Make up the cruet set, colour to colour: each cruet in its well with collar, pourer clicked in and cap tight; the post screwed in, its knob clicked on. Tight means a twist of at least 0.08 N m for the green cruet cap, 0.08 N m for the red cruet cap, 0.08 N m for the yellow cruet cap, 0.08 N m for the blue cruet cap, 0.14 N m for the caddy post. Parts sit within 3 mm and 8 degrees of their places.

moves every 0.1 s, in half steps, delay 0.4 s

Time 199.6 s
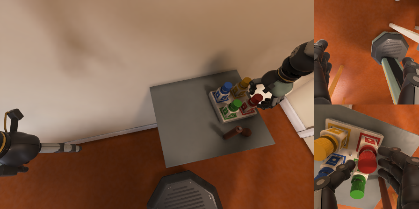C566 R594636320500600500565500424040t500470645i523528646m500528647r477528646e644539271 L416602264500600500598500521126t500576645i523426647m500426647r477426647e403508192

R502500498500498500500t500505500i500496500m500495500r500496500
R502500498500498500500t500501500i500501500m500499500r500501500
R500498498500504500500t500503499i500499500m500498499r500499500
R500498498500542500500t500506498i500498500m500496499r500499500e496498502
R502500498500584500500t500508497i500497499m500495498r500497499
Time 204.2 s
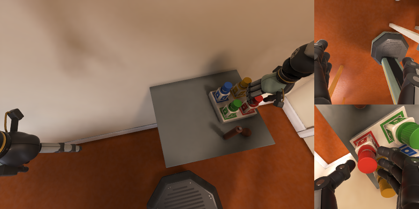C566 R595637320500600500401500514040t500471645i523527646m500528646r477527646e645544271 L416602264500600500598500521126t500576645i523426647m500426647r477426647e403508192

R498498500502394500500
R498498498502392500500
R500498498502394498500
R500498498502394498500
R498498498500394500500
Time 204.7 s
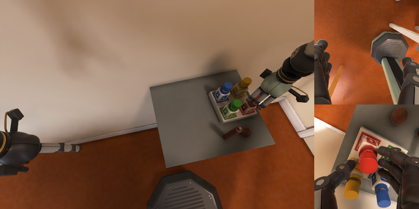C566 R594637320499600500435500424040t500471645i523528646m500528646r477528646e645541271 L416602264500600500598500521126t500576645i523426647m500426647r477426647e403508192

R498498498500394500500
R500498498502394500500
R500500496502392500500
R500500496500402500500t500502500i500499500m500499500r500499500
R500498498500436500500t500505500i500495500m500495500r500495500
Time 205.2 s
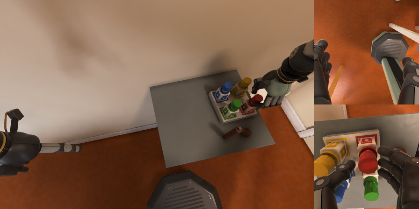C566 R594637320500600500529500404040t500471645i523528646m500528646r477528646e644539271 L416602264500600500598500521126t500576645i523426647m500426647r477426647e403508192

R500498500502476500500i500492500m500492500r500492500
R500498498502494500500t500505500i500495500m500496500r500496500
R502498498500496500500t500505500i500495500m500501500r500496500
Rt500501500i500501500m500499500r500501500
R500498498500498500500t500504499i500499500m500496500r500498500
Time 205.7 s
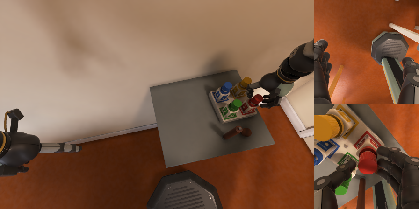C566 R594637320500600500588500453036t500473645i523526646m500526646r477525646e643538271 L416602264500600500598500521126t500576645i523426647m500426647r477426647e403508192

Rt500506498i500497499m500492498r500497499
Rt500509497i500495499m500492498r500495499
hold
Rt500509497i500496499m500491498r500496499
Rm500490497
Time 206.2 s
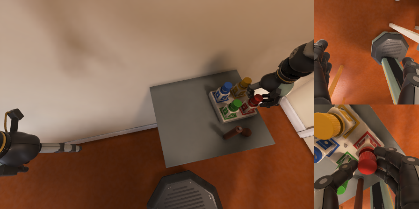C566 R594637320500600500590500456030t500476645i523521646m500525647r477521646e643538271 L416602264500600500598500521126t500576645i523426647m500426647r477426647e403508192

R500498498500508500500
R500498498500546500500t500508498m500489497
R502498498500588500500
R502498500500610500500
R502498500500614502500
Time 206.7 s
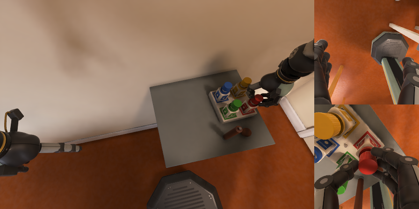C566 R594637320500600500589500455028t500478644i523516645m500525647r477516645e643538271 L416602264500600500598500521126t500576645i523426647m500426647r477426647e403508192

R502500498498614502500e502512502
R502500498498612500500
R502498498500610500500
R502498498500612500500e500506502
R502498496500612500500
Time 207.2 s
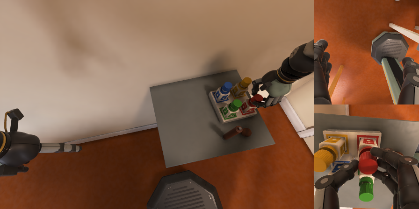C566 R594637320500600500534500406028t500479644i523515645m500525647r477516645e645542271 L416602264500600500598500521126t500576645i523426647m500426647r477426647e403508192

R502498496500612500500
R502500496498614502500e500508502
R500498498498614502500
R500498498500612500500
R500500496500612500500
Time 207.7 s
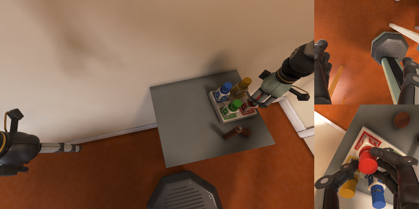C566 R594637320500600500435500424028t500479644i523515645m500525647r477516645e645544271 L416602264500600500598500521126t500576645i523426647m500426647r477426647e403508192

R500498496498612500500e496504504
R500498496498610500500
R500498498500584500500e494490502
R500500498500554500500
R500498498500542500500i500499500m500488497r500499500e494488502
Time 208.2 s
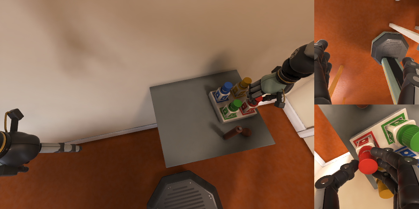C566 R594637320500600500404500529028t500479644i523515645m500525647r477516645e646547271 L416602264500600500598500521126t500576645i523426647m500426647r477426647e403508192

R500498498500540500500
R500498498500540500500
R502500498500540500500
R500500498500538500500
R500498498500538500500
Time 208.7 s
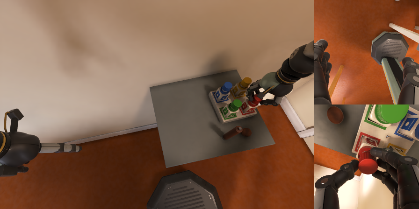C566 R594637319500600500441500581028t500479644i523515645m500525647r477515645e646545271 L416602264500600500598500521126t500576645i523426647m500426647r477426647e403508192

R500498498500540500500
R502498498500540500500
R500498498500538500500
R500500498500540500500e498498502
R500498498500540500500
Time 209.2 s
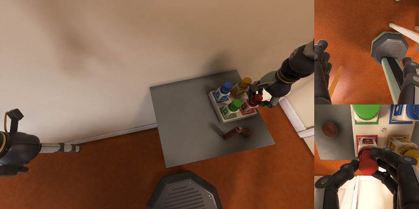C566 R594637319500600500474500597028t500479644i523515645m500525647r477515645e646546272 L416602264500600500598500521126t500576645i523426647m500426647r477426647e403508192

R500498498500536500500
R500498498500524500500
R500498498
R500498498500498500500
hold
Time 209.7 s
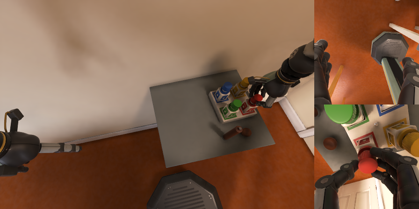C566 R594637319500600500511500599028t500479644i523515645m500524647r477515645e646547272 L416602264500600500598500521126t500576645i523426647m500426647r477426647e403508192

R500498498500500500500
hold
hold
Rt500507498m500489497
R500498498500502500500t500503499m500495499
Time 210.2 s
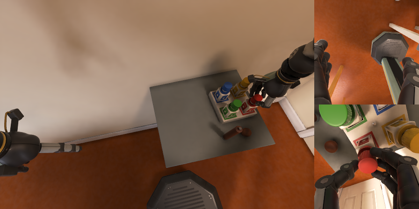C566 R594637319500600500517500599028t500479644i523515645m500524647r477515645e646547272 L416602264500600500598500521126t500576645i523426647m500426647r477426647e403508192

Rt500499500m500501500
R500498498500500500500i500501500r500501500
Rt500499500i500502500m500501500r500502500
R500494498t500499500m500501500
R494474496500496500500t500498500i500503500m500502500r500503500e492476501
R484452495500486500500t500493500i500508501m500506500r500508501e486460501
R461456491502460500500t500493500i500510501r500510501e477464510
R443472484500436500500t500499500i500505501m500499499r500505501
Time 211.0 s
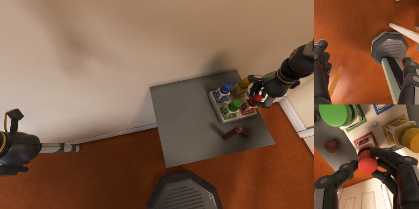C566 R594637319500600499517501599031t500477645i523516645m500526647r477516645e646547272 L416602264500600500598500521126t500576645i523426647m500426647r477426647e403508192

R441484480500426500500t500498500i500505501m500499499r500505501
R450490479500424500500i500503501m500498500r500503501
R460494477500422500500m500499500e477482514
R466494476500424500500i500502500m500499500e481482509
R470492474500422500500r500501500e484486507
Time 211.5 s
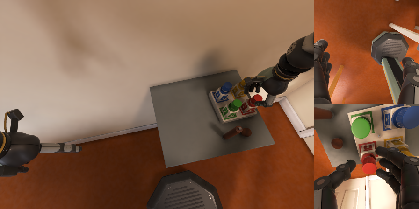C566 R584628317500600500482500598040t500472645i523524646m500530647r477524646e642540273 L416602264500600500598500521126t500576645i523426647m500426647r477426647e403508192

R474492474500424500500m500499500e486488505
R476494472500424502500e488488503
R478494469500424500500
R480494467500422500500
R483494463500422500500
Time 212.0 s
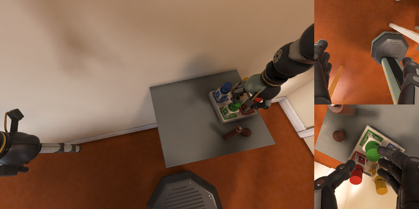C566 R574627311501600500421500561039t500471645i523527647m500528647r477527647e636536276 L416602264500600500598500521126t500576645i523426647m500426647r477426647e403508192

R485494459500424500500e498490498
R487494455500424500500e498486496
R490496445500424500500e502488494
R494498440500428500500e504494494
R496506446500442500500e504498496
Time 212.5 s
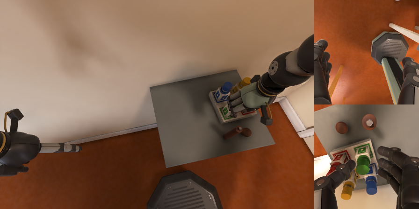C566 R569626303500600500400500493039t500471645i523527646m500528647r477527647e634533277 L416602264500600500598500521126t500576645i523426647m500426647r477426647e403508192

R499514460500462500500e502502500
R503510478498482500500
hold
hold
hold
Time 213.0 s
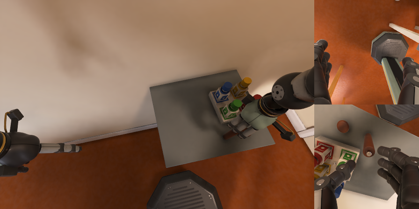C566 R566626289500600501424501436039t500471645i523527646m500528647r477527647e635530275 L416602264500600500598499521126t500576645i523426647m500426647r477426647e403508192

R502512498
R504526500502500502500
R504534500
R502532500t500501500i500499500m500498500r500498500
R500530498t500505500i500495500m500495500r500495500
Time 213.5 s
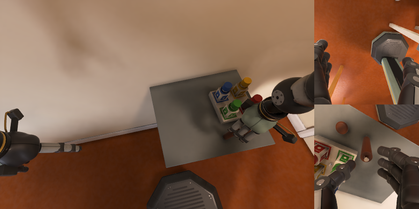C566 R567627287500600500427500432039t500471645i523527646m500528647r477527647e635531275 L416602264500600500598500521126t500576645i523426647m500426647r477426647e403508192

R500528498t500508500i500492500m500492500r500491500
R502516498500500500500t500511500i500489500m500489500r500489500
R502504498t500512500i500489500m500489500r500489500
Rt500503499i500498499m500498499r500498499
Rt500506498i500499499m500496498r500499499
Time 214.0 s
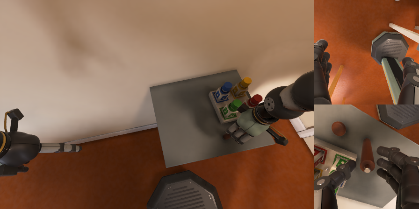C566 R567635288499600500427500432036t500472645i523526646m500526647r477526647e635536278 L416602264500600500598500521126t500576645i523426647m500426647r477426647e403508192

Rt500510495i500498498m500493496r500498498
Rm500492497
Rt500511496i500495499m500490497r500495499
Rt500509497m500488497
Ri500498500
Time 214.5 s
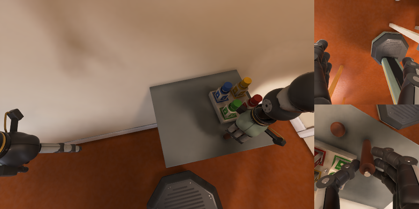C566 R567638288500600500427500432022t500480645i523516646m500520647r477516646e634537278 L416602264500600500598500521126t500576645i523426647m500426647r477426647e403508192

Ri500499500m500486496
Ri500499500
Rr500499500
hold
R500494498500498500500
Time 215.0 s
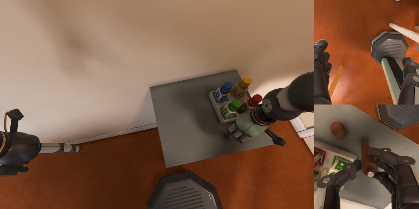C566 R567638288500600500427500432021t500483643i523511645m500522647r477511645e634537278 L416602264500600500598500521126t500576645i523426647m500426647r477426647e403508192

R502468498
R504440500500498500500e509468479
R518424507500490500500e522464464
R535418518500476500500
R550426533500456500500
R559438546500436500500e529478454
R556446552502426498500e516472465
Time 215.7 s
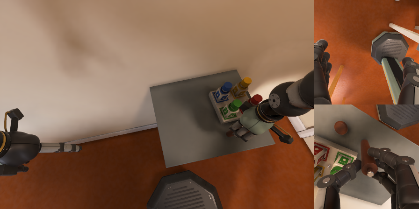C566 R568629288500600500428500430021t500483644i523511645m500522647r477510645e636533276 L416602264500600500598500521126t500576645i523426647m500426647r477426647e403508192

R544448553502420498500e503476480
R530452552502420498500t500508498m500485496e490478495
R520452557502420498500e474458496
R510454561502420498500e460450503
R502464564502422500500e455460515
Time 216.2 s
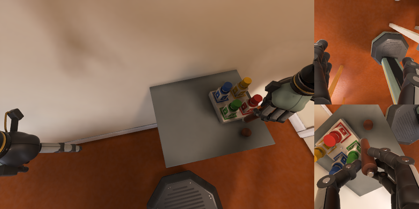C566 R581611299499600500472500404021t500483644i523511645m500522647r477510645e644528264 L416602264500600500598500521126t500576645i523426647m500426647r477426647e403508192

R492502567502430500500
R488546563502444500500
R487576551502460500500
R488584537502476500500t500510497i500499500m500485495r500499500
R493574518502488500500
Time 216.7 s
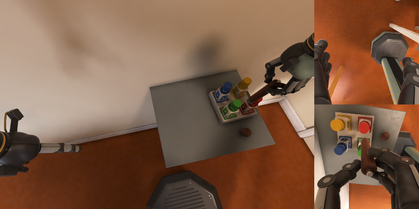C566 R584601316499600500544500410021t500483644i523511645m500521648r477510645e638518263 L416602264500600500598500521126t500576645i523426647m500426647r477426647e403508192

R496556504e502540524
R500528496e507530514
Ri500499500m500484495r500499500
hold
hold
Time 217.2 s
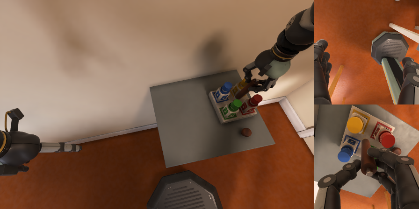C566 R581620327500600500567500426020t500483645i523510645m500521648r477509645e630523275 L416602264500600500598500521126t500576645i523426647m500426647r477426647e403508192

R496500500500500498500
R494504502498500496500
R494504502496500496500
R494504502496500496500
R494504502496500496500
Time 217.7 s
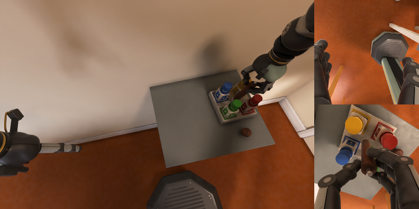C566 R581623327500600500567500425020t500483645i523509645m500521648r477508645e631527276 L416602264500600500598500521126t500576645i523426647m500426647r477426647e403508192

R496502500496500496500i500499500m500483494
R498500500
hold
hold
hold
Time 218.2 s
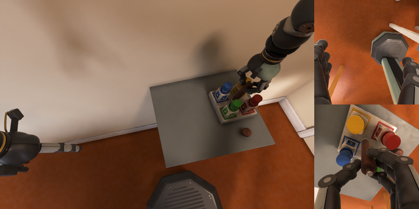C566 R580624328503600497567495425020t500483645i523509644m500521648r477508645e626527279 L416602264500600500598500521126t500576645i523426647m500426647r477426647e403508192

hold
hold
R502500498
hold
R504504498
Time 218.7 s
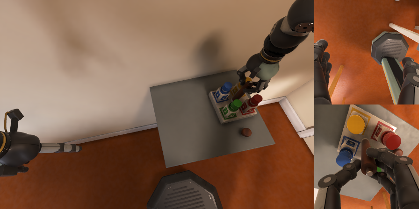C566 R579625328504600496567494426020t500483645i523508644m500521648r477508645e625527280 L416602264500600500598500521126t500576645i523426647m500426647r477426647e403508192

R502506498
R502506498
R500506498
R500508498
R500506498
R502502498
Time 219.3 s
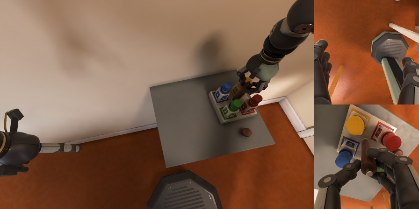C566 R580626328504600496567494426020t500483645i523508644m500521648r477508645e625527280 L416602264500600500598500521126t500576645i523426647m500426647r477426647e403508192

hold
hold
R502502498500544500500
R502502500500588500500
R504500500500604502500e512520501
R504500500500606502500
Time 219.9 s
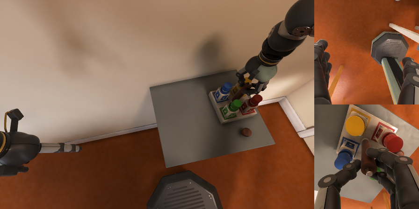C566 R580627328504600496567494426020t500483645i523508644m500521648r477508645e625528281 L416602264500600500598500521126t500576645i523426647m500426647r477426647e403508192

R506500500498608500500
R506500498498608500500
R504502498500606500500e520518495
R506502498500606502500
R506500496498606502500
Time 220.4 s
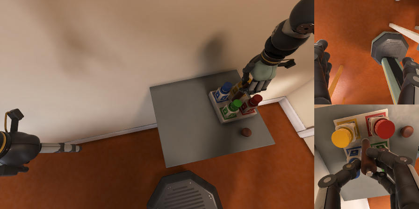C566 R580627329500600495502495400020t500483645i523508644m500521648r477508645e628532280 L416602264500600500598500521126t500576645i523426647m500426647r477426647e403508192

R506500496498604500500e516516495
R504502496498606500500
R504500494500608500500
R504500494500606500500t500509497m500482494r500499500e510508495
R502502494500606502500e504490494
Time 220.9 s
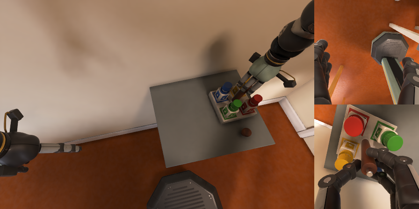C566 R581628329495600497417494445020t500483645i523508644m500521648r477508645e635538279 L416602264500600500598499521126t500576645i523426647m500426647r477426647e403508192

R502500494498606502500
R500500494498606502500
R500502494498606500500e496504504
R500500494500606500500e488484503
R498500494500604500500
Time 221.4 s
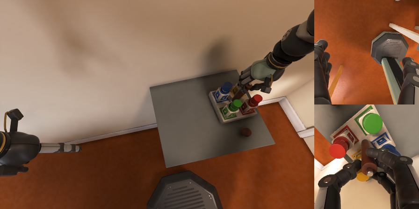C566 R582628328494600503408494539020t500483645i523508644m500521648r477508645e638540277 L416602264500600500598500521126t500576645i523426647m500426647r477426647e403508192

R498500496500600500500e487494509
R500500496498562500500
hold
R502500498500504500500
hold
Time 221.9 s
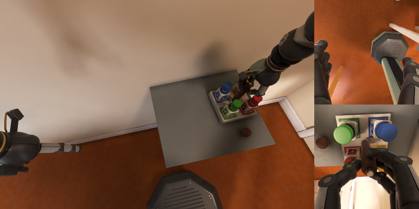C566 R581628327499600506483493598020t500483645i523508644m500521648r477507645e637539277 L416602264500600500598499521126t500576645i523426647m500426647r477426647e403508192

hold
R502502496t500506498m500486495
R502502496500502500500t500502500m500495499
Rt500499500m500501500
R502502498498504500500i500501500r500501500
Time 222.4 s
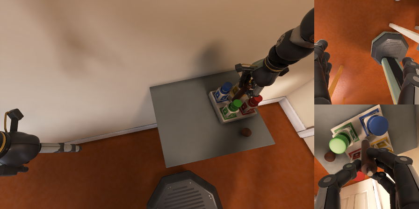C566 R581628327501600506511494599020t500483645i523508644m500521648r477507645e636538278 L416602264500600500598500521126t500576645i523426647m500426647r477426647e403508192

R502500498494504500500t500499500i500502500r500502500
R500498500490494503500t500498500m500500499
R500498502492454501500t500496500i500504500m500502500r500504500
R500498502498412500500t500493500i500510501m500505499r500510501e486488505
R500498500500392500500t500492500i500513502m500506499r500514502
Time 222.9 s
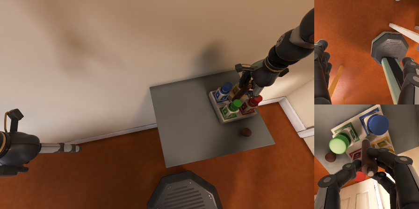C566 R581628327501600505513495599024t500482645i523509644m500524648r477508645e636539278 L416602264500600500598500521126t500576645i523426647m500426647r477426647e403508192

R502496498502386500500t500494500i500512502m500503499r500513502
R502498500502386500500m500500499e492486501
R502500500502388498500m500498500
R502498500502388498500i500502500m500497500r500502500
R502498502500388500500m500497500e490486501
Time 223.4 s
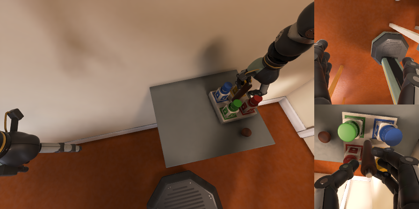C566 R581628327500600500460500592033t500477645i523517645m500527647r477516645e634537279 L416602264500600500598500521126t500576645i523426647m500426647r477426647e403508192

R500498502500386500500
R500498500502386500500
R500498500502386500500
R500498500502388500500
R500498500502388500500
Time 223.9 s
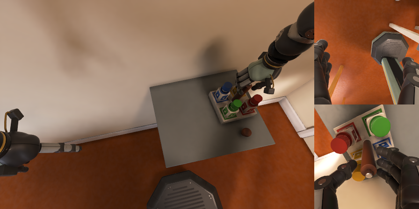C566 R581628328500600500400500499035t500474645i523525646m500526647r477524646e632533278 L416602264500600500598500521126t500576645i523426647m500426647r477426647e403508192

R498498498502386498500e492498505
R498500498502388498500e496508506
R498500498500386500500
R498498498500386500500
R498498498502386500500e496502504
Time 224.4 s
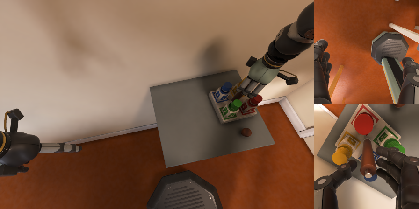C566 R581628328499600500452500412034t500474645i523525646m500525647r477525646e631531278 L416602264500600500598500521126t500576645i523426647m500426647r477426647e403508192

R500498496502388500500
R500498496502386500500
R500498496502388500500e498504502
R500498496502388498500
R500500496502388500500
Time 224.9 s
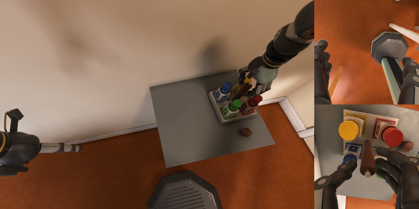C566 R580628328500600500554500416034t500474645i523525646m500525647r477525646e630531279 L416602264500600500598500521126t500576645i523426647m500426647r477426647e403508192

R500498496500386500500e500504502
R502498494500388500500
R502500496502396500500t500502500i500499500m500498500r500499500
R502498498502432500500t500506500i500495500m500495500r500495500
R502498498500472500500t500505500i500492500m500492500r500492500
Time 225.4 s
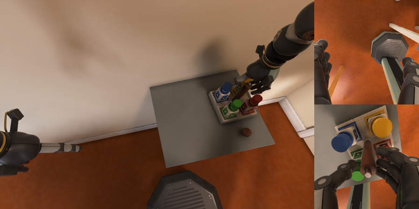C566 R580628328500600500600500506034t500473645i523525646m500525647r477525646e630530278 L416602264500600500598500521126t500576645i523426647m500426647r477426647e403508192

R502498498500494500500t500505500i500495500m500495500r500495500
R500500498500498500500t500505500i500495500m500501500r500495500
R500500496500498500500t500505500i500495500m500501500r500496500
R500498496500506500500t500501499i500499500m500498499r500499500
R500498498500546500500t500504498i500499499m500494499r500499499
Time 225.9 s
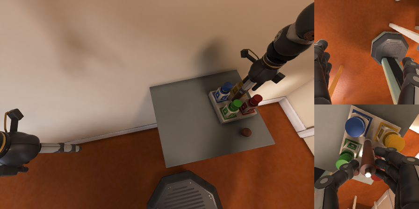C566 R580628327500600500577500563027t500477645i523521646m500522647r477521647e631530278 L416602264500600500598500521126t500576645i523426647m500426647r477426647e403508192

R500500500500588500500t500508496i500498498m500492498r500497498
R500500500500608500500t500511496i500496498m500491498r500495498e500512506
R502498500498612500500r500496499
R502498500498614500500i500497500m500490498
R502498500500614502500i500498500r500498500
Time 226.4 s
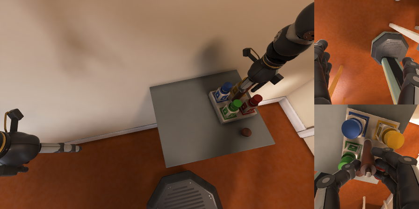C566 R580628327500600500590500544023t500482644i523516646m500522647r477516646e631531278 L416602264500600500598500521126t500576645i523426647m500426647r477426647e403508192

R504498500500614502500i500498500m500489497e502512504
R504498500498614500500t500510497
R504498498498612500500m500489497r500499500
R504500498500614500500t500511496i500499500e504510502
R506500498500612500500r500499500e496494500
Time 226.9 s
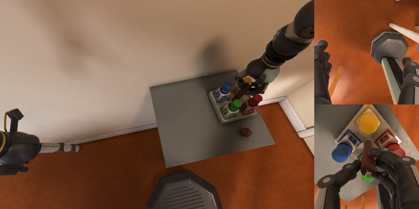C566 R580628328500600500583501444021t500483644i523512645m500522647r477512645e632535279 L416602264500600500598499521126t500576645i523426647m500426647r477426647e403508192

R506498496498612500500m500488497
R504498496498614500500e500506502
R504500496500614500500e502502500
R504500494500612500500e498492498
R504498494500614502500
